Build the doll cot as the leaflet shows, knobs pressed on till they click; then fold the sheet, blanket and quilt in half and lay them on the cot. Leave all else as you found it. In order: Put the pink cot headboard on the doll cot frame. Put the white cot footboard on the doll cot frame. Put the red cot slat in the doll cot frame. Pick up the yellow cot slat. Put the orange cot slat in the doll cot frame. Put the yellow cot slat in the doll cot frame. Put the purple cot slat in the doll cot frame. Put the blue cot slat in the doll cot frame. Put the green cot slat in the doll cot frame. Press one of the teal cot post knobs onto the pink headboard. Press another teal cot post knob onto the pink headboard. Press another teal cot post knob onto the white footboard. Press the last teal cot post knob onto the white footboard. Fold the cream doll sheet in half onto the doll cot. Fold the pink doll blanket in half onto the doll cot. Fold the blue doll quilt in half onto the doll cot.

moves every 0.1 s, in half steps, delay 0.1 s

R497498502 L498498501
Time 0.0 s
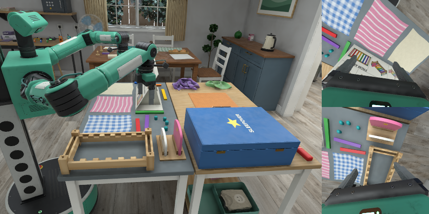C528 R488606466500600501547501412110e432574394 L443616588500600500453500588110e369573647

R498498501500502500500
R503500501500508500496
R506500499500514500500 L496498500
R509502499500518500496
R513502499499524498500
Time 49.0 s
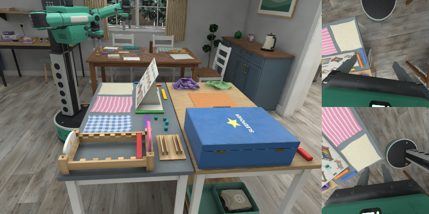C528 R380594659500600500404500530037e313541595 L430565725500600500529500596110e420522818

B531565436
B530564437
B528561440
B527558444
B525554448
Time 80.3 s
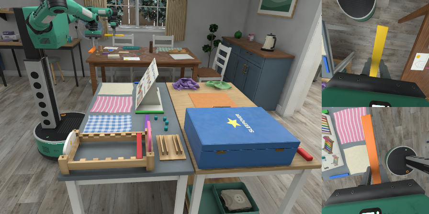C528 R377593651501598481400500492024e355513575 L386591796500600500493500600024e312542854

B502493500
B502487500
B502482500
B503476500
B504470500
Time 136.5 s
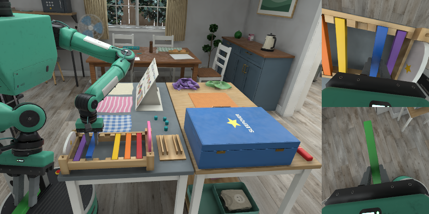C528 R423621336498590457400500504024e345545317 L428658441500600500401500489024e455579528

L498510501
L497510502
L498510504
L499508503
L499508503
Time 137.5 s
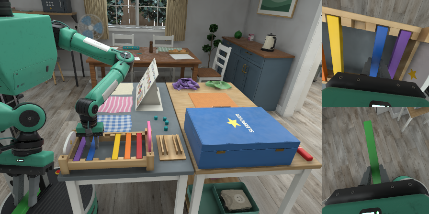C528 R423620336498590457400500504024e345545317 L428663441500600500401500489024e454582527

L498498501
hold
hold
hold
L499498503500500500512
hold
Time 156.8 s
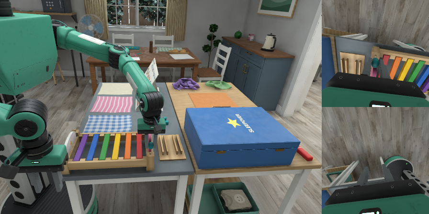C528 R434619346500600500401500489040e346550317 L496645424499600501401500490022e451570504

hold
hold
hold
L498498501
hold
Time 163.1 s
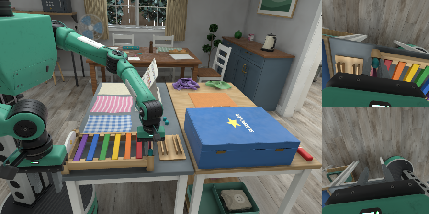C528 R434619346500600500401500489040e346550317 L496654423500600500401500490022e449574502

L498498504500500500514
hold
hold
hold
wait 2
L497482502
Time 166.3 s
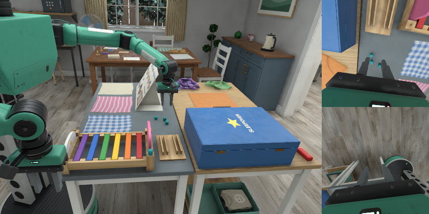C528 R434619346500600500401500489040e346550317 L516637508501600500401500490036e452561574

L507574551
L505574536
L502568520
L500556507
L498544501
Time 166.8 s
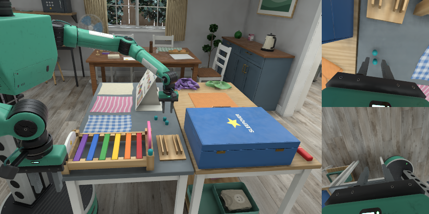C528 R434619346500600500401500489040e346550317 L518656518500600500401500490036e450570577

L498532501
L498516501
hold
hold
hold
hold
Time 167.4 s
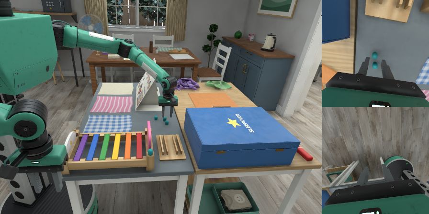C528 R434619346500600500401500489040e346550317 L518662518500600500401500490036e450574575

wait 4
L499522503
L501544502
L498556501
L498550501500500500500
L498532501
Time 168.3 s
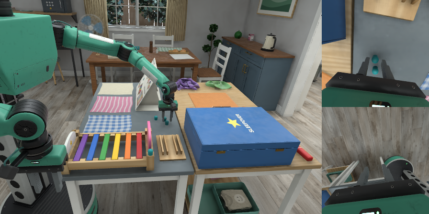C528 R434619346500600500401500489040e346550317 L518671518500600500401500490036e450578572

L499510503
hold
hold
L498498501500500500464
hold
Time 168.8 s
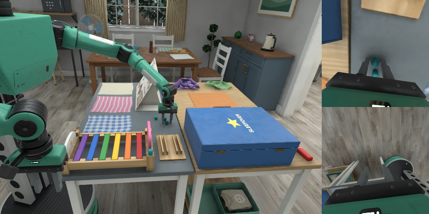C528 R434619346500600500401500489040e346550317 L518674518500600500401500490035e449580571

hold
hold
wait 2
L498484501
L498468501e505480504
L498450504
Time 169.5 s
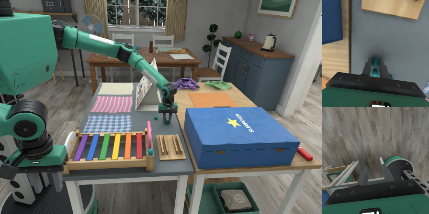C528 R434619346500600500401500489040e346550317 L518672518500600500401500490022e450580571

L497438502
L495424499
L490412492
L477418474
L463430454
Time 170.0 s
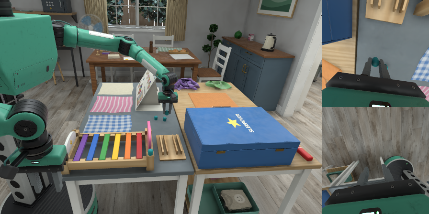C528 R434619346500600500401500489040e346551317 L517654517500600500401500490022e450570577

L453438442
L451440438
L450446436
L453452433
L453470426e517486462
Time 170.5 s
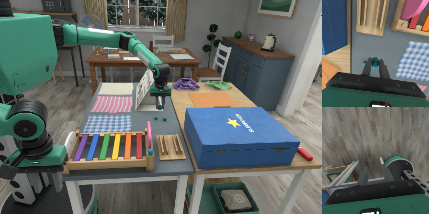C528 R434619346500600500401500489040e346551317 L505638501500600500401500490022e451563577

L456486419
L456496415
L459502415
L465510426
L473522439
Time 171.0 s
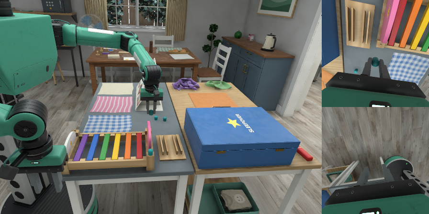C528 R434619346500600500401500489040e346550317 L493636479500600500401500490022e455562565

L485536463
L493544481499500498500
L499540494
L499528498
L500514500
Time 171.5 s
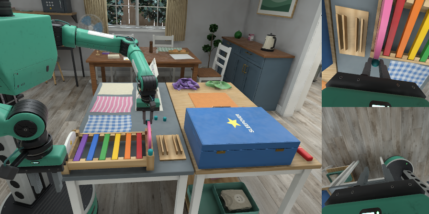C528 R434619346500600500401500489040e346550317 L491646472500600500401500490022e457567557

hold
L498498504
hold
hold
hold
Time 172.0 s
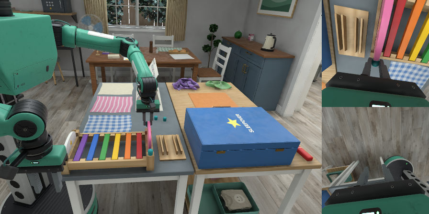C528 R434619346500600500401500489040e346550317 L491647472500600500401500490022e456568556

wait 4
L501502502
L504504502
L502508503
L500508504
L499508503
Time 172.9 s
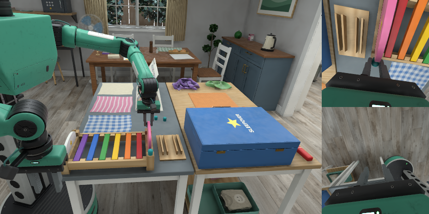C528 R434619346500600500401500489040e346550317 L491648472500600500401500490022e456569556

L499508503
L498510501
L498510501
L498508504
L499496503
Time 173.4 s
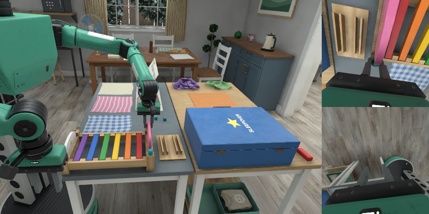C528 R434619346500600500401500489040e346550317 L491651472500600500401500490022e456570555

hold
hold
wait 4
L497500502
L496500500
L496504500
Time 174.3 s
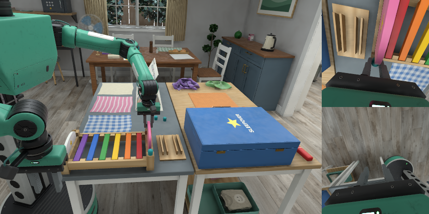C528 R434619346500600500401500489040e346550317 L492651472500600500401500490022e456570555

L497506502
L497508502
L498506501
L497506502
L497506502
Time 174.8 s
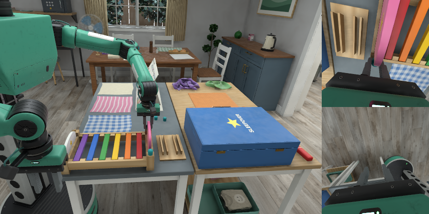C528 R434619346500600500401500489040e346550317 L491652472500600500401500490022e456571555

L498498501
hold
hold
hold
L497498502
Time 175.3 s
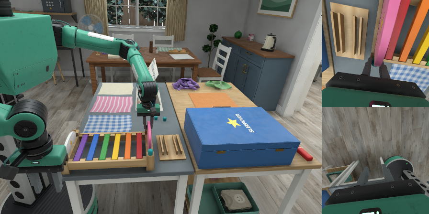C528 R434619346500600500401500489040e346550317 L491652471500600500401500490022e456571555

hold
L497500502
L497506502
L497512502
L497514502
L497516502
hold
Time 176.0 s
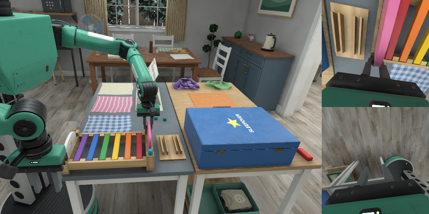C528 R433619346500600500401500489040e346550317 L491653472501600500401501490022e456571555

L497516502
hold
L496516500
hold
hold
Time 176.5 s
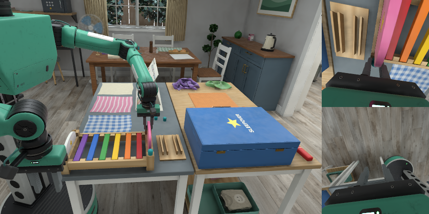C528 R434619346500600500401500489040e346550317 L491653472501600500401501489022e456572555

hold
L496512500
L496508500
L496504500
L496502500
L496498500
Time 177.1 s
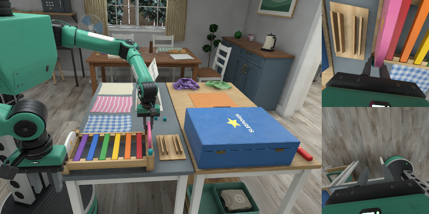C528 R434619346500600500401500489040e346550317 L491653472501600500401501490022e456572555

L496496500
hold
hold
hold
hold
hold
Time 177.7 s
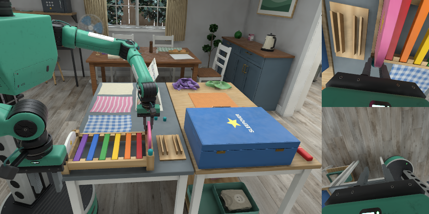C528 R434619346500600500401500489040e345550317 L491653472500600500401500490022e456571555

L497498502
hold
L497498502500500500500
hold
L497498502500500500514
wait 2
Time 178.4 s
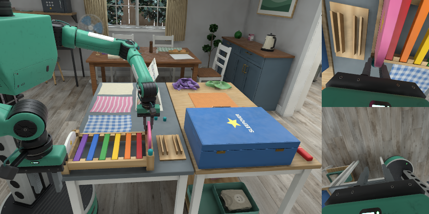C528 R434619346500600500401500489040e346550317 L491653472500600500401500490023e456572555

hold
hold
hold
hold
L498484501
L498466501
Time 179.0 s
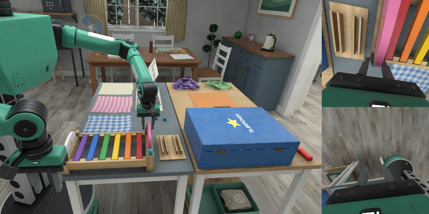C528 R434619346500600500401500489040e346550317 L491653472500600500401500490036e456572555

L498450504498500501500
L498440508
L502438522
L505446539
L511468566
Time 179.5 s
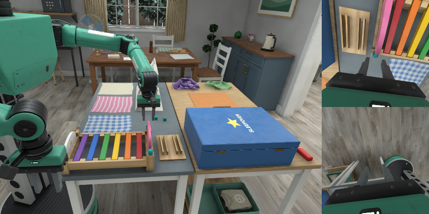C528 R434619346500600500401500489040e346550317 L492640474500600500401500490036e456566559

L514492585
L516504597
L516506597
L515508596
L513516592
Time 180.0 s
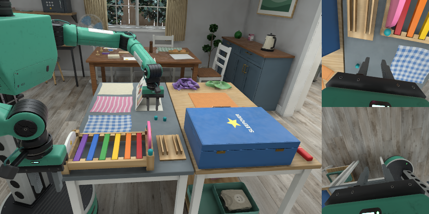C528 R434619346500600500401500489040e346550317 L496638497500600499401500490036e452563576

L511528589
L508540588
L507544586e475508540
L506546585
L506546576
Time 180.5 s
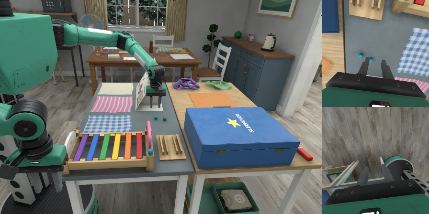C528 R434619346500600500401500489040e346550317 L500647520500600499401500490036e444565590

L505548562
L501548541
L499548522
L498540508
L498528504
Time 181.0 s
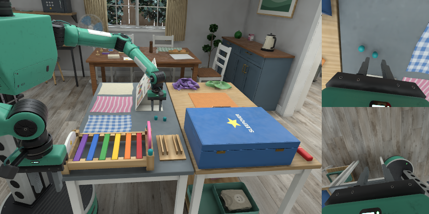C528 R434619346500600500401500489040e346550317 L501661532500600499401500490036e440569595

L497514502
L497504502500500500500
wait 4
L500498500
hold
hold
hold
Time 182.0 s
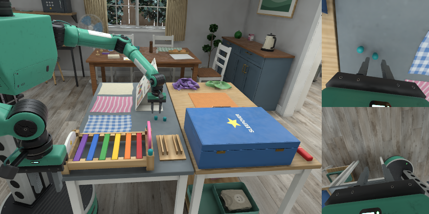C528 R434619346500600500401500489040e346550317 L501663532500600500401500490036e440571594

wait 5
L499520498
L498540497
L498550497
L500546500
L498528501
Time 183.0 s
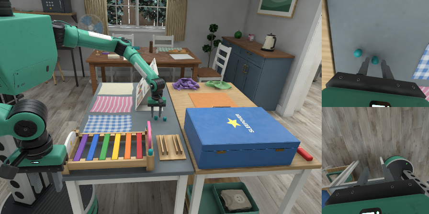C528 R434619346500600500401500489040e346550317 L501672531500600499401500490036e441575591

hold
hold
hold
L498498501500500500464
hold
hold
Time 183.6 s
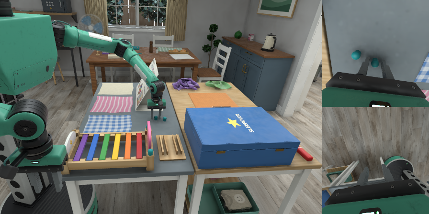C528 R434619346500600500401500489040e346550317 L501674531500600500401500490036e441577590

hold
hold
hold
L500484500
L499468498
L498450497
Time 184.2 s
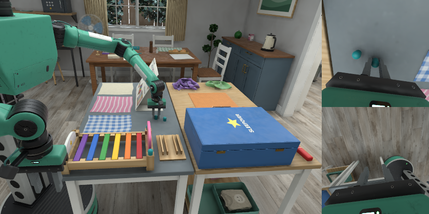C528 R434619346500600500401500489040e346550317 L501672531500600500401500490022e441576591

L497438495
L491424485e506466506
L478424471e508462502
L462434453e508472498
L448446436
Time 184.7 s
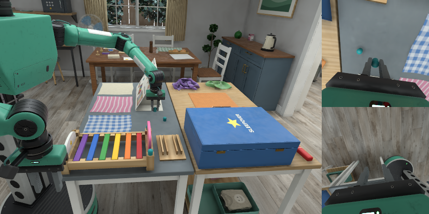C528 R434619346500600500401500489040e346550317 L498655526500600500401500490022e441568594

L441452428
L441454428
L442456427
L441456428
L441456428
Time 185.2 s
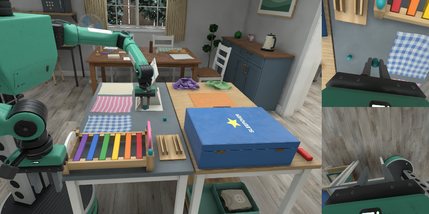C528 R434619346500600500401500489040e346550317 L483643507500600500401500490022e444564591

L440460427e525488460
L440472424e529488450
L439484422e529498443
L438490420500500500500e528508437
L437494419
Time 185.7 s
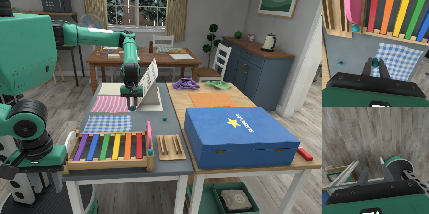C528 R434619346500600500401500489040e346551317 L467636487499600500401499490022e450562580

L437496419
L437496419
L437494419
L437496419
L437496419
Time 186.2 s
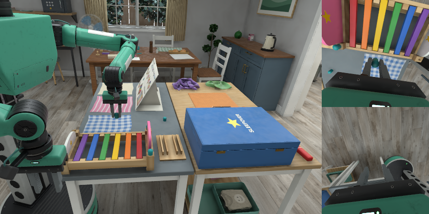C528 R434619346500600500401500489040e346551317 L451635465499600500401499490022e456565560

L438496420
L438494420
L437496419
L437496419e497504406
L438496420497500499500
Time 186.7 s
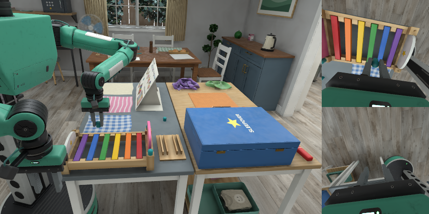C528 R434619346500600500401500489040e346550317 L434634444499600500401499490022e458568536

L437494419
L437496421
L436500424
L435506430
L434520444
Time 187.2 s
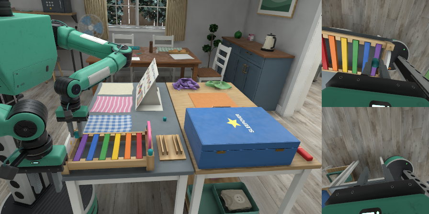C528 R434619346500600500401500489040e346550317 L417634423499600500401499490022e454570512

L437534461
L454542478
L472542489
L487536498
L494528501
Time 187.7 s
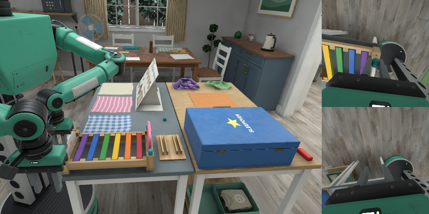C528 R434619346500600500401500489040e346550317 L406644414499600500401499490022e448576498

L497516502
hold
hold
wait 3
L500498504
hold
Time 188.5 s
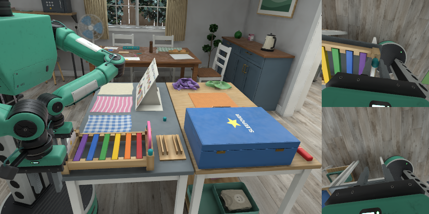C528 R434619346500600500401500489040e346550317 L405647414499600499401499490022e447578498

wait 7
L498500501
L496504500
L496506500
L496508500
L498508501
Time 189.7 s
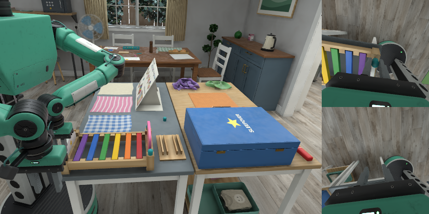C528 R434619346500600500401500489040e346550317 L405648414499600499401499490022e446579498

L499510503
L499510503
L498510504
L497508502
L498508501
